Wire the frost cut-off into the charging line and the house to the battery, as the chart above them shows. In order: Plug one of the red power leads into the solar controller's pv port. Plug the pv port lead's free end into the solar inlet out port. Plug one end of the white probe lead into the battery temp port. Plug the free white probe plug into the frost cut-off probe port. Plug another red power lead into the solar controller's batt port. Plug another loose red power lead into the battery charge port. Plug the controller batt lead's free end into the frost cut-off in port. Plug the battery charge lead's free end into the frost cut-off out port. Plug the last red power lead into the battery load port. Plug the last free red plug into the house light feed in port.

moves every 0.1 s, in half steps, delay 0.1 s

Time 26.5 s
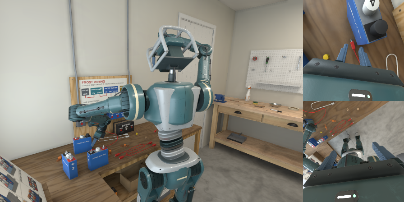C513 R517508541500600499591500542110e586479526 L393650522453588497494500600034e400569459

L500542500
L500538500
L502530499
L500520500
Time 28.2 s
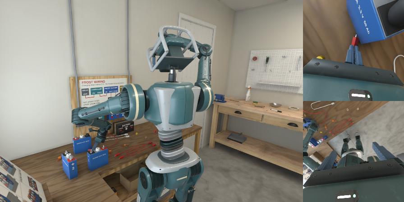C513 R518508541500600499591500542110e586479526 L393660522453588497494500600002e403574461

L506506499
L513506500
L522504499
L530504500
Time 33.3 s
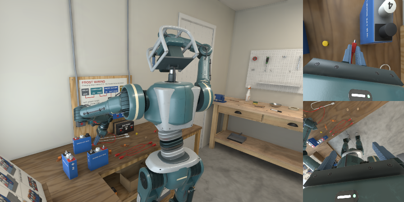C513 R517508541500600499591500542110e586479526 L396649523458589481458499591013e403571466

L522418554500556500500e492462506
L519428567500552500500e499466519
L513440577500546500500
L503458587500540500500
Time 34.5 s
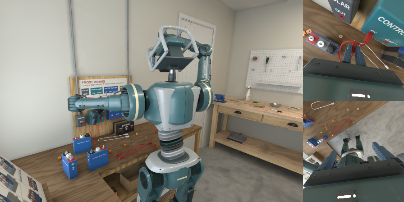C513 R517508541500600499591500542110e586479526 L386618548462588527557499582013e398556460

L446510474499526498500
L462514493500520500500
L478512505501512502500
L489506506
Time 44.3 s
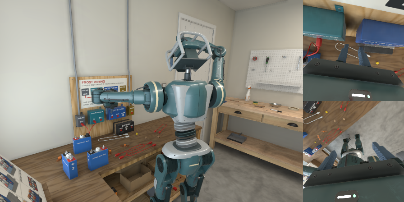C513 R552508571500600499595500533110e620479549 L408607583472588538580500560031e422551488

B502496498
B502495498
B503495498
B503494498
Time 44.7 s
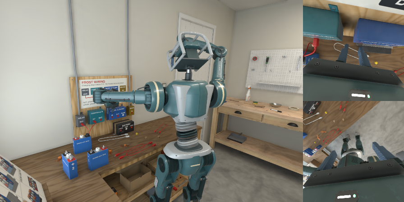C513 R555508572500600499595500532110e621479549 L411607585473588538581500559031e423551490

B503493497
B503493497
B504492497
B504492497
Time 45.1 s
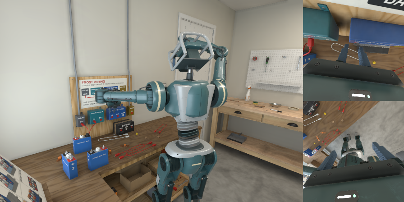C513 R558508574500600499595500531110e624479551 L414607588473588538581500558031e425551493

B504491496
B504491496
B504491496
B505491496
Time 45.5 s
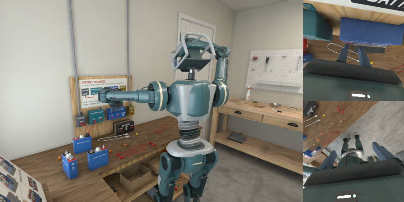C513 R562508577500600499595500530110e628479553 L418607593473588538582500557031e428551497

B505490496
B505490496
B504490496
B504491496
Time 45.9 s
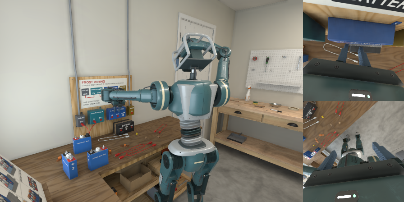C513 R566508581500600499596500529110e632479556 L423607598474588539583500556031e432551502

B504491497
B504492497
B504492497
B504493497
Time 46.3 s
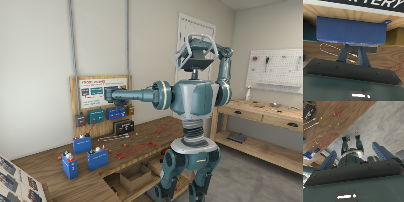C513 R570508583500600499596500528110e636479558 L427607602474588539583500556031e435551506

B503493497
B503494497
B503494498
B502495498
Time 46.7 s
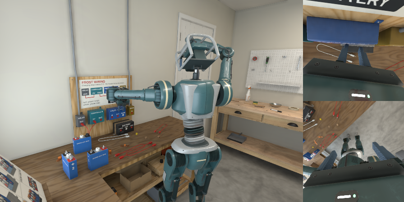C513 R574508586500600499596500527110e639479559 L431607606475588539584500555031e438551510

B501496498
B501497499
hold
B501499499
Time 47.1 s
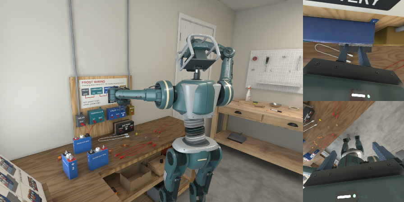C513 R575508587500600499596500527110e641479560 L432607607475588539584500555031e439551512

hold
hold
B501499500
B501497499
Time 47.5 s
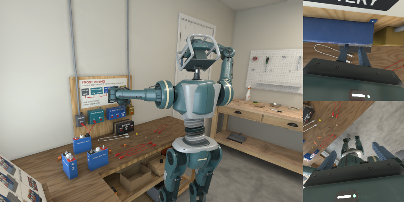C513 R576508587500600499596500527110e641479561 L433607608475588539584500554031e440551512

B501496499
B502496498
B502496498
B502496498
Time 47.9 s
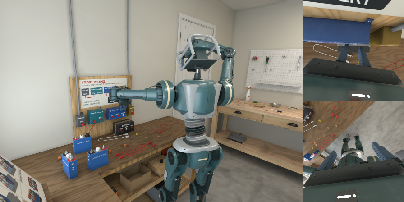C513 R578508588500600499597500526110e642479561 L435607610475588539584500554031e441551514

B502496499
B502496499
B502496498
B502496498
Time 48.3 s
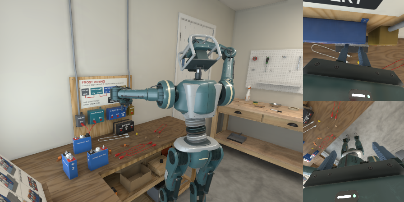C513 R579508589500600499597500526110e644479562 L437607612475588539584500554031e442551516

hold
B501499500
hold
hold
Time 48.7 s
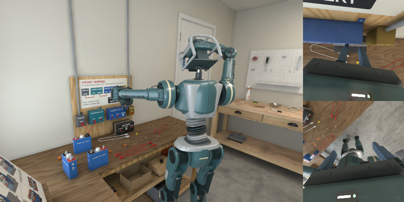C513 R580508590500600499597500526110e645479563 L438607613475588540585500553031e443551517

hold
L500500500
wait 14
L503510494500510500505
L507524483499522498500
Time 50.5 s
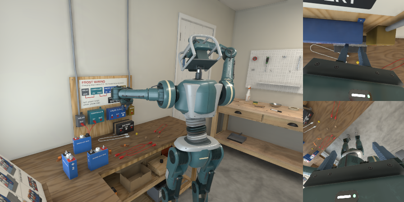C513 R580508590500600499597500526110e645479563 L438607613476588540585500553031e443551517

L513542468496536497500
L519556458495550498500
L520562453495558498500
L521566450495562498500
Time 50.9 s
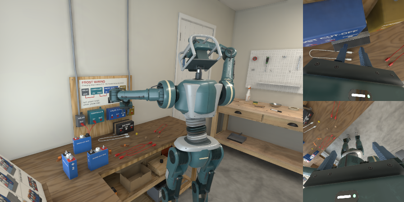C513 R580508590500600499597500526110e645479563 L441617605489590543597500524036e442553510

L521570450495564498500
L522570452495564498500
L520570456496564500500
L516572458495564503500
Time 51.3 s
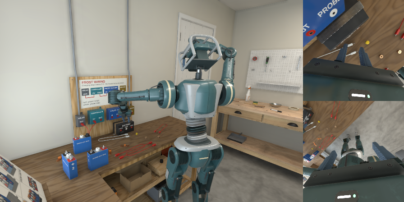C513 R580508590500600499597500526110e645479563 L446632595510592539597500477036e442555504

L514572463495562503500
L514568470496556502500e504518525
L508550480498542501500e504512520
L503532489498528501500
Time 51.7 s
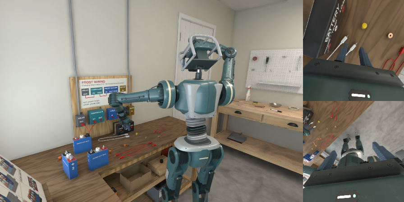C513 R580508590500600499597500526110e645479563 L448646588522593530581500442036e443559506

L503516494498514501500
hold
L500500500
hold
L498502501
L497518499
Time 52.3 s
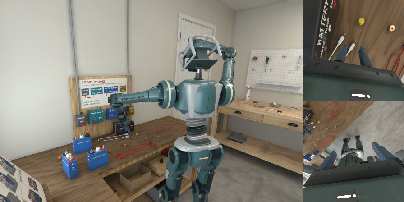C513 R580508590500600499597500526110e645479563 L449651587525593526573500431036e443561509

L497534499
L497542499
L497540499
L497532499
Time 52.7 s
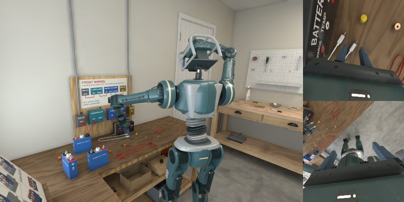C513 R580508590500600499597500526110e645479563 L448657586525593526573500432036e444564511

L500522500
L500510500
L501502502
hold
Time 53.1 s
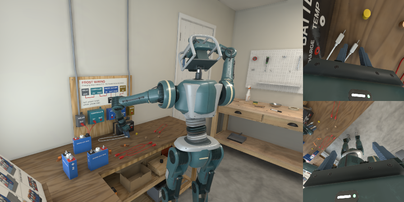C513 R580508590500600499597500526110e645479563 L448662586525593526573500431036e445567512

L500500500500500500464
hold
hold
hold
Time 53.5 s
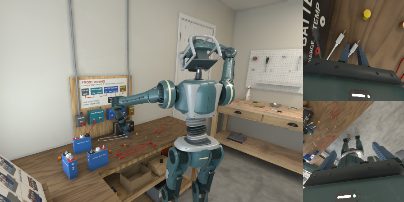C513 R580508590500600499597500526110e645479563 L448662586525593526573500432021e445567512

hold
hold
hold
hold
L497488499
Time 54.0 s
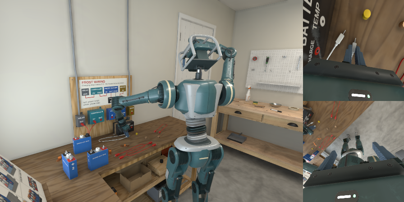C513 R580508590500600499597500526110e645479563 L448662586525593526573500432011e445567512

L494472494500498500500
L488452481500492500500
L478438467500484500500
L470430452500478500500
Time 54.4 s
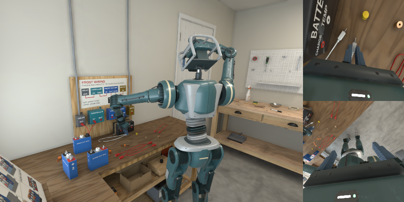C513 R580508590500600499597500526110e645479563 L447656584524593527575500434011e444563508

L463428443500472500500
L457428437500470500500
L456428435500470500500
L458428434497468499500
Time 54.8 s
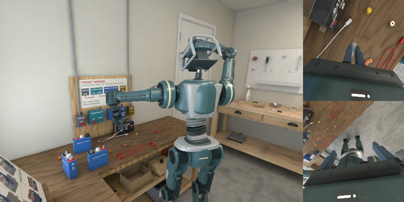C513 R580508590500600499597500526110e645479563 L438638571517593532588500452011e442553491

L459430436497468499500
L457428437500468500500
L456428435500468500500e528472424
L457426437500466500500
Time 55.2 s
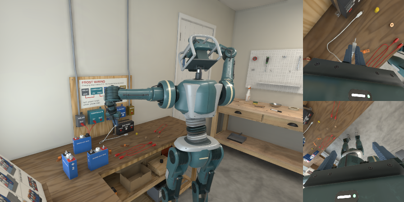C513 R580508590500600499597500526110e645479563 L428622556508593535597500476011e446544473

L463426443500462500500
L474426464498456501500
L489430492498450501500
L511450528500452500500
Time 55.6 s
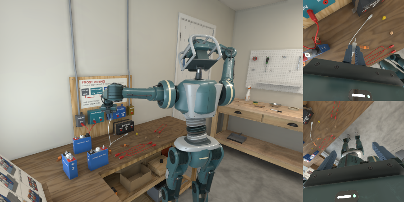C513 R580508590500600499597500526110e645479563 L422605546497593536600500507011e453539460

L532472560500456500500
L545492580500464500500
L549506587500472500500
L552512590500478500500
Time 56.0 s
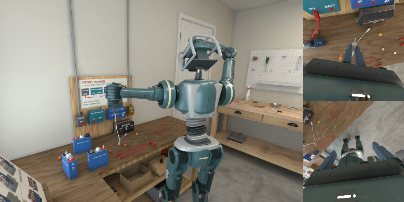C513 R580508590500600499597500526110e645479563 L429600559487593533593500536011e449540466

L553516592500478500500
L552518590500478500500
L551520588501480502500
L552528586501480502500
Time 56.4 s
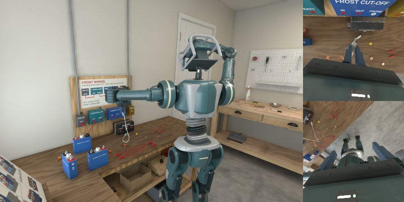C513 R580508590500600499597500526110e645479563 L441604579482594530586500551011e442548486

L550538582502480499500
L542554571502482499500e508534588
L535568558500484500500e512534575
L525582539500488500500e514532556
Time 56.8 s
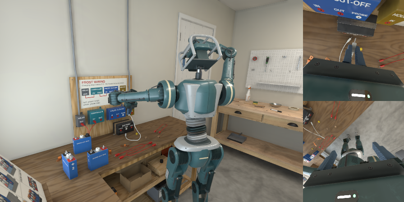C513 R580508590500600499597500526110e645479563 L450612595478594528579500561011e442557507

L515596519500492500500
L505600504503494501500
L498600492
L495590491500498500500
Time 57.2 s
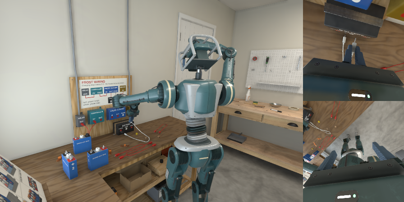C513 R580508590500600499597500526110e645479563 L453632600476593526574500567011e445565516

L494578494
L495556498
L496534500
L498514501
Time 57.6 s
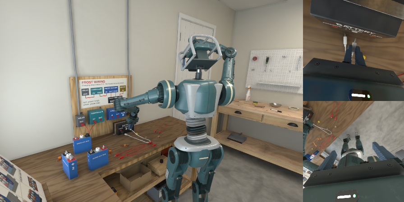C513 R580508590500600499597500526110e645479563 L452650599475593526573501568011e447571518

hold
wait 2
L500500500
L496502502
L487504505
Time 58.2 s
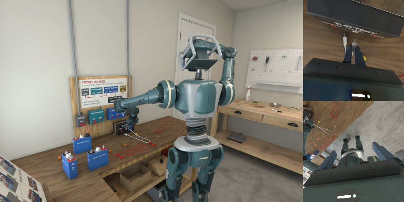C513 R580508590500600499597500526110e645479563 L452651599475593526573501568011e448572518

L481506508
L481504512
L483502516
L484500517
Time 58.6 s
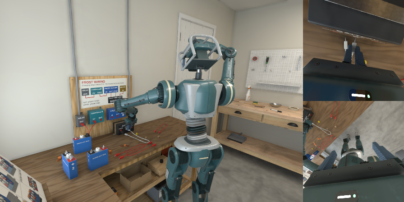C513 R580508590500600499597500526110e645479563 L448652601475593526573501568011e448573519

L484500517
L484500517
L483502518
L483502518
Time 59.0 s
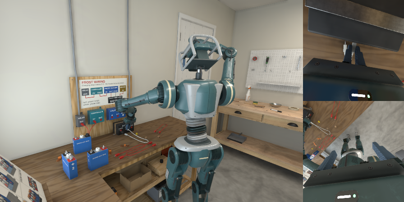C513 R581508590500600499597500526110e645479563 L446652604476594525573501568011e449573521

L483502518
hold
hold
L493500508
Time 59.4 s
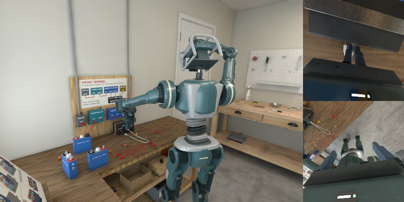C513 R581508589500600500597501526110e645479563 L445652604476594524574501568011e450573522

L500500500
L502500499e495492496
L502500499
hold
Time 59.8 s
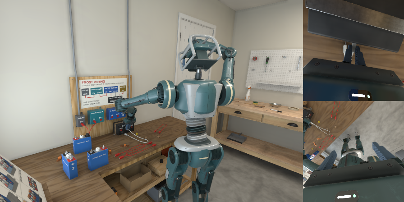C513 R580508590500600499597500525110e645479563 L445652604475593526573501568011e449573521

hold
hold
hold
L502500499500500500518
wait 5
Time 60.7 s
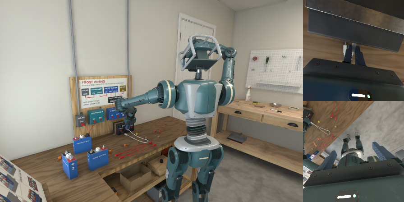C513 R580508590500600499597500526110e645479563 L445652604475593526573501568011e449572521

hold
L499500498
hold
hold
hold
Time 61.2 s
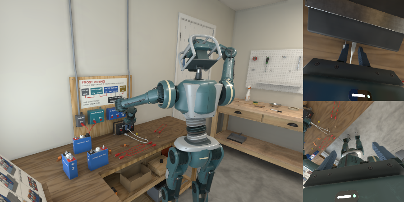C513 R580508590500600499597500526110e645479563 L446652604475593526573501568029e449572521

L503488496501500502497
L506476490
L507468478507504505500
L509470466512508510500
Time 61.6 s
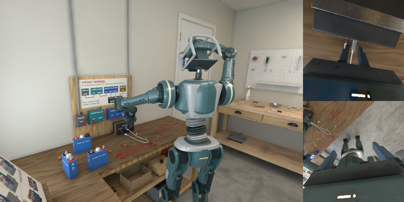C513 R580508590500600499597500526110e645479563 L447649602474593527574501568026e448571520

L506482456516510514500
L502498453522512516500
L500514462521512514500
L499524476515510510500
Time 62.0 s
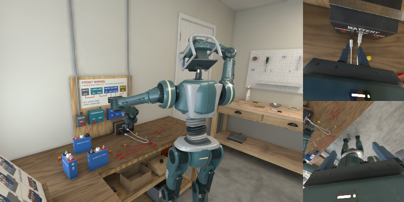C513 R580508590500600499597500526110e645479563 L448646592467585542579500561026e444567507

L495526491507506505500
L495520498504502503500
L498512501
hold
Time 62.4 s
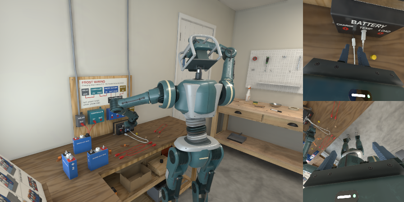C513 R580508590500600499597500526110e645479563 L447651591466581548581500558026e444568504

hold
hold
L495512507
L490524515
L488530520
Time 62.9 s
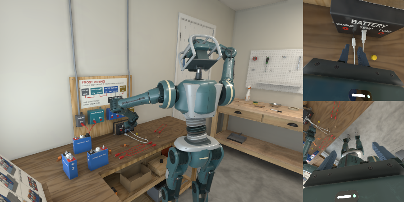C513 R580508590500600499597500526110e645479563 L446652591465581548581500558026e445569504

L488532520
L491528516
L492522511
L493516508
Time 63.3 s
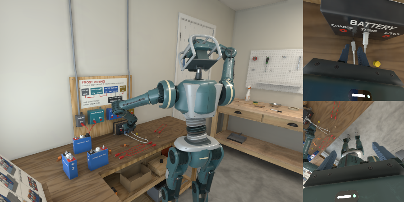C513 R580508590500600499597500526110e645479563 L444659595466581547581500558026e447574509

L495512507
L498508505
hold
hold
